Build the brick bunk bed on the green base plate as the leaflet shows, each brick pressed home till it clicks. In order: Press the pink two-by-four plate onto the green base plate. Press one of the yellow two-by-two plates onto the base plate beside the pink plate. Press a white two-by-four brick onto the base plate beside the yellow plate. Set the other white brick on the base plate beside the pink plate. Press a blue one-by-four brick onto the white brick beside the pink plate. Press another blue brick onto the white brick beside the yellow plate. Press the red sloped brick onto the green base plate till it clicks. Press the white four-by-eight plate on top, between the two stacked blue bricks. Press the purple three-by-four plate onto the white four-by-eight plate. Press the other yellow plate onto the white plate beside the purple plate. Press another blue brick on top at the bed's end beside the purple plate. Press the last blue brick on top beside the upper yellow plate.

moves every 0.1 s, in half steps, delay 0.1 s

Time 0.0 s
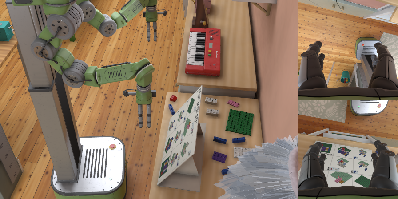C543 R488791536500600500498500600126t518426647i518574647m482574647r482426647e415745553 L498789703500600500502500400126t518574647i518426647m482426647r482574647e436754665

R498500499 L498498499
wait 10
Re504510499
R498498500e506518499 Le502500500
R495506512e496516501
R488518528e484512502 Le500498500
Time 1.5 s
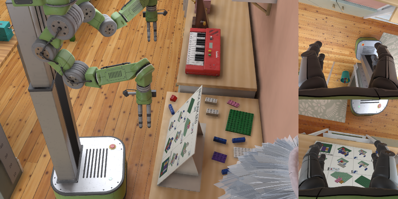C543 R488791537500600500498500600126t518426647i518574647m482574647r482426647e415747553 L498789703500600500502500400126t518574647i518426647m482426647r482574647e436754666

R498500499
hold
R502492491
R498500500
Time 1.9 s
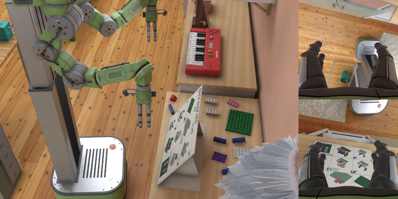C543 R488791537500600500498500600126t518426647i518574647m482574647r482426647e415747553 L498789703500600500502500400126t518574647i518426647m482426647r482574647e436754665

hold
hold
R499510511
R501526529
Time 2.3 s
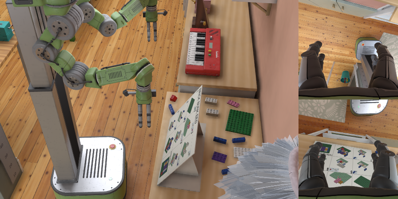C543 R488792538500600500498500600126t518426647i518574647m482574647r482426647e415748553 L498789703500600500502500400126t518574647i518426647m482426647r482574647e436754665

R499540552
R491546570
R472546577
R451542574
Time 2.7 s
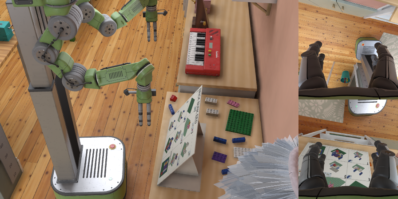C543 R486802552499600499498501600126t518426647i518574647m482574647r482426647e410750553 L498789703500600500502500400126t518574647i518426647m482426647r482574647e436754665

R430534557
R413524539
R400514521
R395506510e402482471
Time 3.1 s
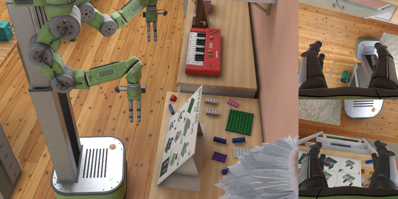C543 R471807562500600499498501600126t518426647i518574647m482574647r482426647e392748548 L498789703500600500502500400126t518574647i518426647m482426647r482574647e436754665

R393500500502500500500
R394496496
R402496494
R412498493
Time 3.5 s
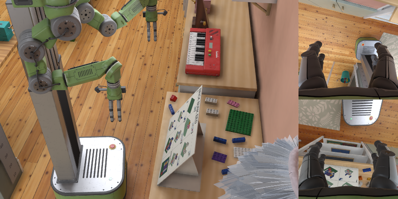C543 R445807562501600500498500600126t518426647i518574647m482574647r482426647e372740539 L498789703500600500502500400126t518574647i518426647m482426647r482574647e436754666

R433498494
R456498497
R475498498
hold
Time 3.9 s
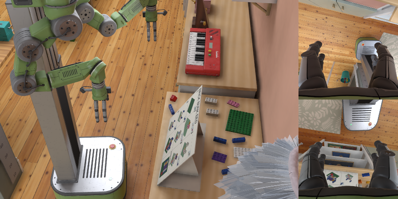C543 R435806561501600500498500600126t518426647i518574647m482574647r482426647e364736530 L498789703500600500502500400126t518574647i518426647m482426647r482574647e436754666

hold
hold
hold
B503500495
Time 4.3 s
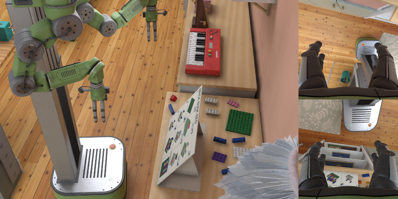C543 R435806561500600500498500600126t518426647i518574647m482574647r482426647e364736530 L498789703500600500502500400126t518574647i518426647m482426647r482574647e436754666

B512499484
B524498468
B535498453
B544497442
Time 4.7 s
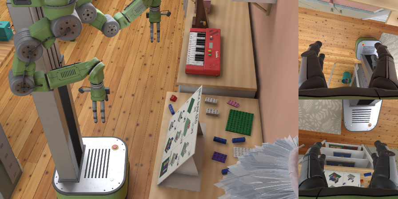C543 R439806557501600500507500600126t518426647i518574647m482574647r482426647e367736533 L514789693501600500493500400126t518574647i518426647m482426647r482574647e451754661

B550496435
B552495432
B550495432
B546495437
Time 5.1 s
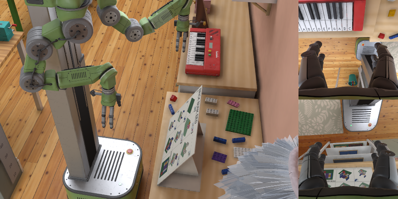C543 R452806548500600500525500597126t518426647i518574647m482574647r482426647e376736537 L551790668500600500475500403126t518574647i518426647m482426647r482574647e484754646

B540496445
B531497458
B520499472
B509500488
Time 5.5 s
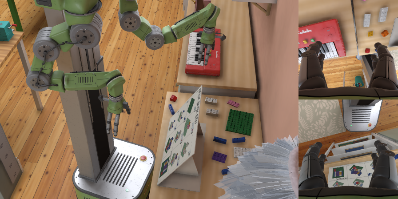C543 R459806537500600500539500592126t518426647i518574647m482574647r482426647e381736539 L575789641500600500461500408126t518574647i518426647m482426647r482574647e503754632

L494496505
hold
hold
hold
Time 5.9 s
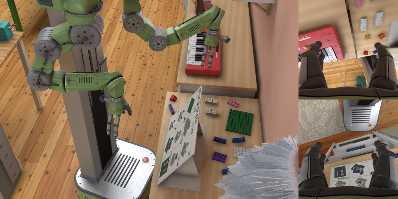C543 R458806538500600500540500592126t518426647i518574647m482574647r482426647e382736539 L575789640500600500460500408126t518574647i518426647m482426647r482574647e504754632

hold
hold
hold
hold
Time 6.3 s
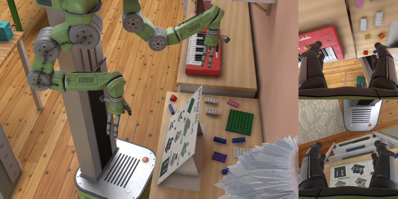C543 R459806537500600500540500592126t518426647i518574647m482574647r482426647e382736539 L576789640500600500460500408126t518574647i518426647m482426647r482574647e504754631

hold
L503492495500514500500t500498500i500502500m500502500r500498500
L514486486500532500500t500492500i500508500m500508500r500492500
L522482480500550500500t500488500i500512500m500512500r500488500
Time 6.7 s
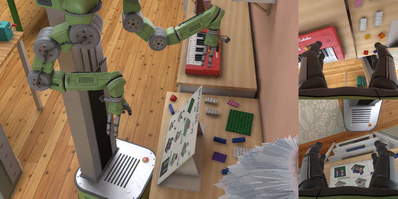C543 R459806537500600500540500592126t518426647i518574647m482574647r482426647e382736539 L577788639500600500450500414126t518571647i518429647m482429647r482571647e506752631

L525480477500564500500t500489500i500511500m500511500r500489500
Re500502500 L525478477500570500500t500491500i500511500m500511500r500489500e519468495
L524480478500570500500t500494500i500511500m500511500r500489500
L521482481499570498500t500496500i500511500m500511500r500489500
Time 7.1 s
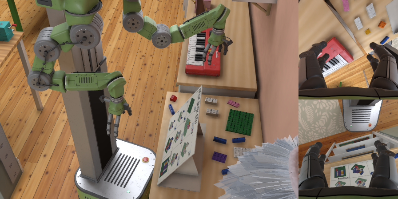C543 R459806537500600500540500592126t518426647i518574647m482574647r482426647e382736539 L583784634499600500414500450099t518558647i518443647m482443647r482557647e511746630

L519482482499570498500t500495500i500511500m500511500r500489500
L521482481500570500500t500493499i500511497m500511497r500489497
L519484482500568500500t500492500i500511493m500511493r500489493
L519486482499570498500t500492500i500512488m500512488r500488488
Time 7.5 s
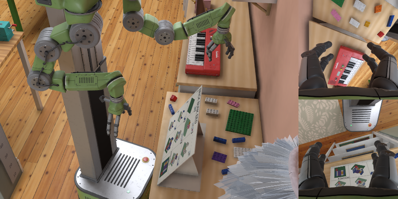C543 R459806537500600500540500592126t518426647i518574647m482574647r482426647e382736539 L587780630499600500400499494081t518552647i518455646m482455646r482545646e515742629

L519486482499570498500t500491497i500512486m500512486r500488486
L519486482500570500500t500491494i500510490m500510490r500490490
L517486483500570500500t500491491i500504495m500504495r500496495
L519484485500570500500t500491488i500503498m500503498r500497498
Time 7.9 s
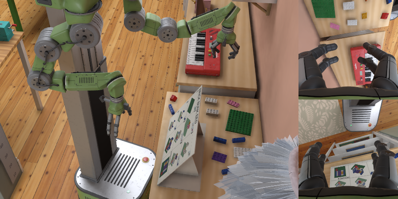C543 R459806537500600500540500592126t518426647i518574647m482574647r482426647e382736539 L592778626500600500411500546055t518541643i518470631m482470631r482530631e519737627

L519486482500570500500t500489490i500501499m500501499r500499499
L519486482500570500500t500489498i500510497m500510497r500490497
L519486482499568498500t500504504i500501500m500501500r500499500
L519486482499568498500t500503501
